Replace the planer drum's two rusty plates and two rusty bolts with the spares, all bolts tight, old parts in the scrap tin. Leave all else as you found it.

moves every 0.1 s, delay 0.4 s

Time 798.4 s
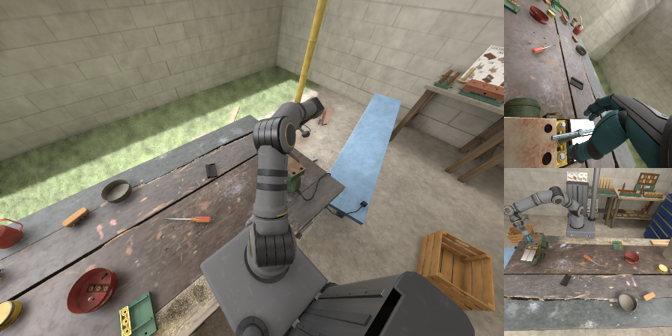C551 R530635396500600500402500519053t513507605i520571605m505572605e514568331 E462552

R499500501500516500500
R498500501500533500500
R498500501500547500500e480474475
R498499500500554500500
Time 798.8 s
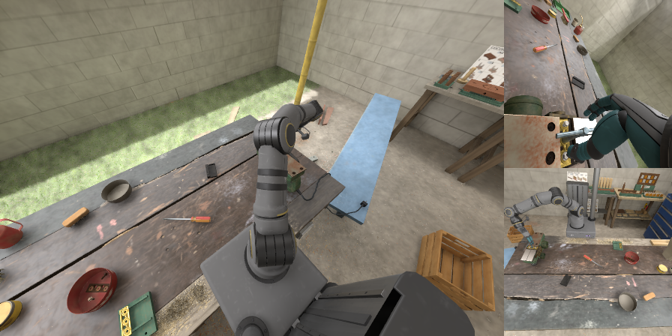C551 R530637396500600500402500519053t513507605i520571605m505572605e514569332 E462552

R499499501500556500500
R499499501500557500500
R499500501500557500500
R499500501500557500500m500499500e476482468
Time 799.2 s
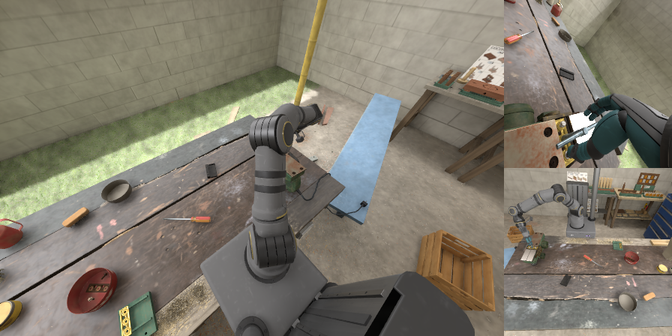C551 R529637396500600500412500548053t513507605i520571605m505572605e511564328 E462552

R499500501501557500500
R499500501501557500500
R499500502500557500500e451508488
R499499503500557500500t503500500m499499500
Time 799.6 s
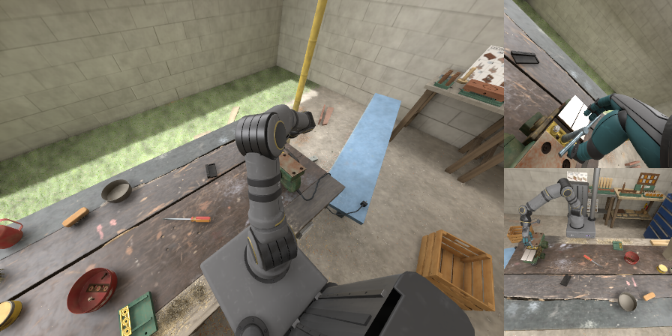C551 R529637396500600499454501589053t512507605i520571605m506573605e505557318 E462552

R499498504501558499500t504500500
R499497504501558498500t505500500
R499497504502558497500t506500500e425577514
R499497503501556497500m498498499e441580517
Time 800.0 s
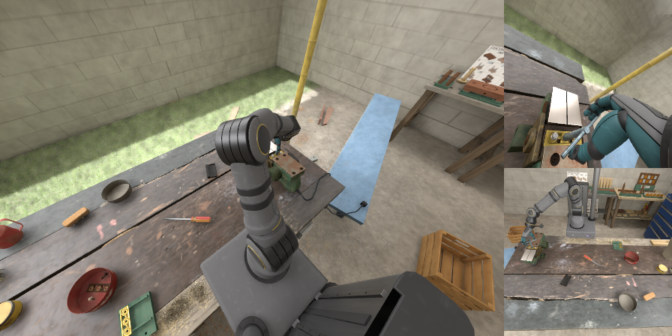C551 R529638396499600498512502599053t510507605i520571605m506573605e496554311 E462552

R499497502501547497500t507501500
R500498501500537498500t508501500
R501498500500528498500
R501498500500523499500t509502500m497498499
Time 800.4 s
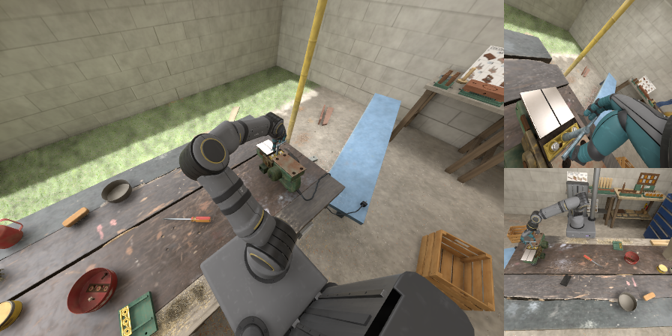C551 R530638397498600499565502576054t510506604i520571605m506573606e474568313 E462552

R500500500500499500500
Rt510502501
Rm497497500
R500499499t509502500
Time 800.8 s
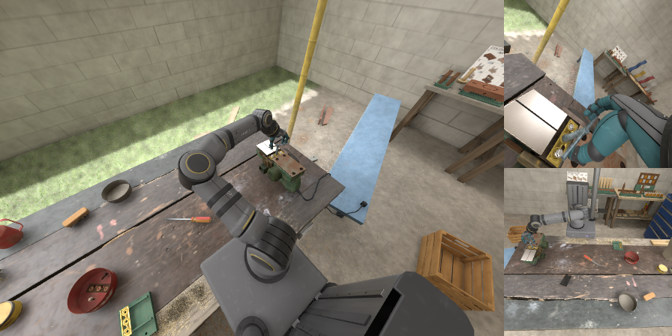C551 R530638397499600499589501546054t510506604i520571605m506573605e464586317 E462552

Rt507502500
R500499500500499500500t504503500i500499500m499497500
R500498500500483500500t500507500i500493500m500492500
R499497499501461499500t499512500i500488500m501488500e522451484
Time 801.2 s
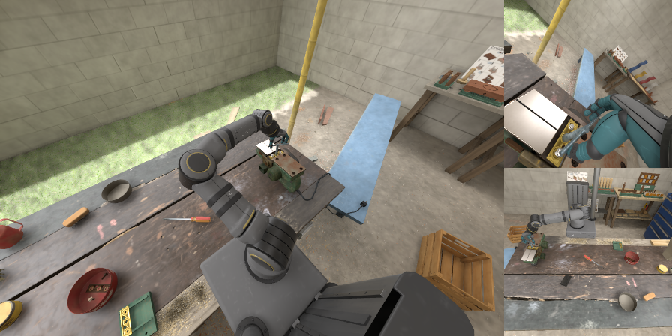C551 R529638397499600500587501549053t514506605i520571605m505572605e464585318 E462552

R499498498501442500500t498512500i500488500m501488500
R500500496501432499500t499511500i500495500
R500500496501428499500t499503500i500495500m500494500
R499497498502427499500t500503500e593449492
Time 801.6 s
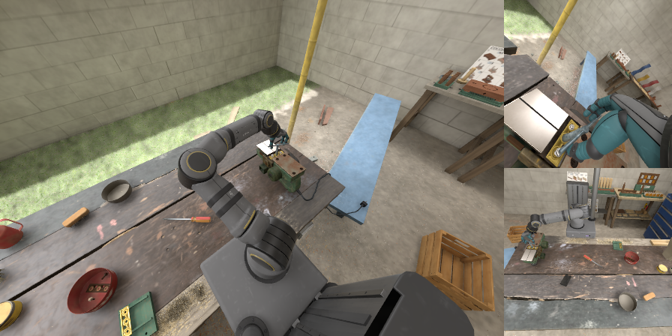C551 R529638397499600499583501556047t514509605i520568605m505570606e465583317 E462552

R499493500503441499500t500500499i500498500m500498500
R499492502t500506499i500497499m500497499
R499494502503481500500t500499500i500499500m500499500
Rt500503500i500498500m500498499
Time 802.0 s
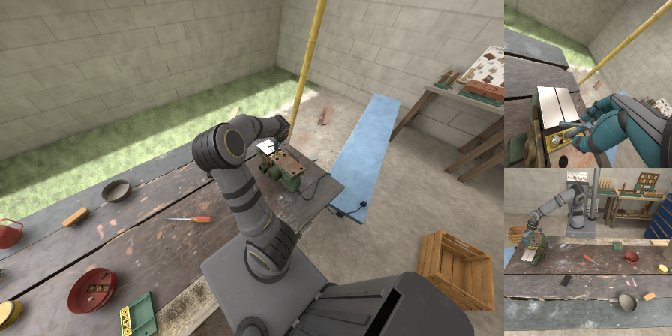C551 R529639396499600497529503596026t513520605i520559605m506559606e484560312 E462552

Rt500506499i500496500m500497499
Rt500501500i500501500m500501500
hold
Rt500497501
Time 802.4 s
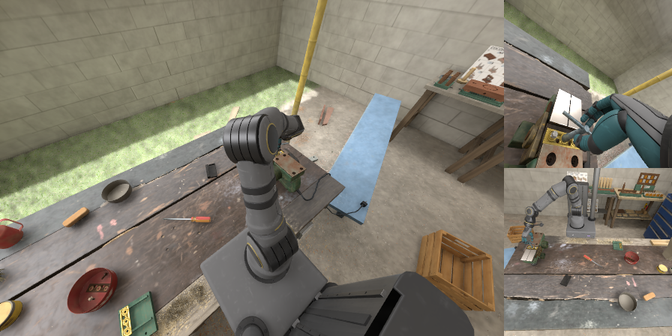C551 R529637397500600500487500599021t513522604i520556605m506556605e500553312 E462552

hold
hold
hold
R501505501498496500500
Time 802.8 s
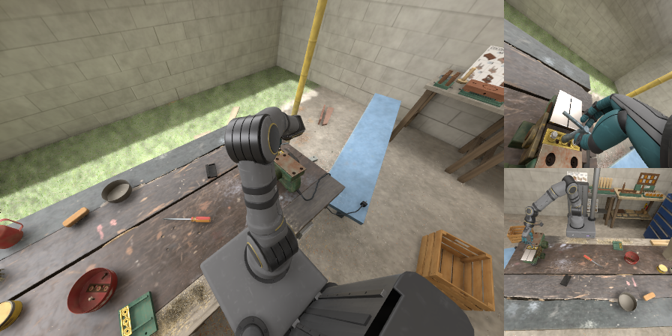C551 R529637397500600501486499599020t513523604i520556605m506556605e500553312 E462552

R502511501497493500500
R503518502497490500500
R503522502497489500500
R502525501
R502525501
R501519500
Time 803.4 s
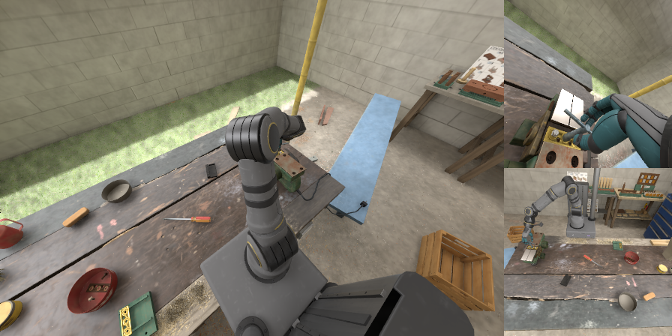C551 R529639397500600499482501598022t513522605i520557605m506557605e500554313 E462552

R500512500
hold
Rt500504500i500497500m500497500
Rt500506500i500495500m500495500
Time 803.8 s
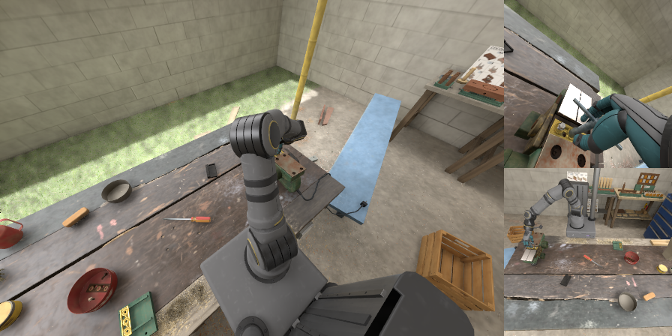C551 R530646397500600497474503597022t513522605i520557605m506557605e502557318 E462552

hold
Rt500505500i500495500m500495500
Rt500505500i500495500m500495500
Rt500505500i500495500m500495500
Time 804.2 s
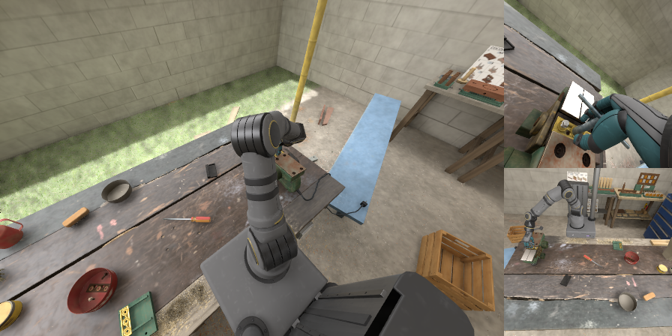C551 R530648397500600497474503597019t513524605i520556605m506556605e502558320 E462552

Rt500505500i500495500m500495500
Rt500500499m500499500
Rt500505498i500498499m499497498
Rt501509496i499497498m499496497
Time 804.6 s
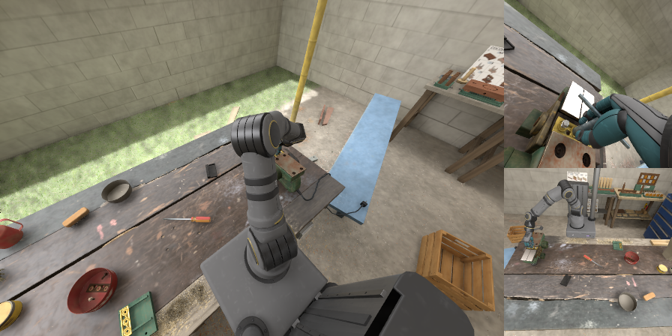C551 R530648397500600497474503597007t513530605i520550605m506549605e502558320 E462552

Rt501513496i499496498m499494497
hold
Rt501510497
Ri499495498
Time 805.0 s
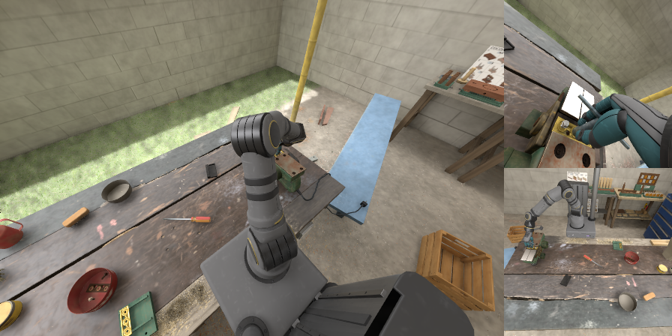C551 R530648397500600497474503597005t513530605i520548606m505549606e502558320 E462552

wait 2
R499492500499503499500
R499485500499509499500
R499484499497521498500
R499488498495532497500e470500488
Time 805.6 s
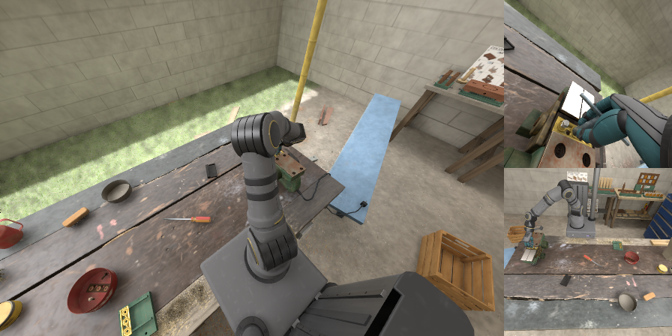C551 R530648397500600497474503597003t513532604i520548605m505549605e502558320 E462552

R498493498493542496500e454510493
R497495499493547495500e440524498
R497493500494550495500e433538503
R498492500494552494500
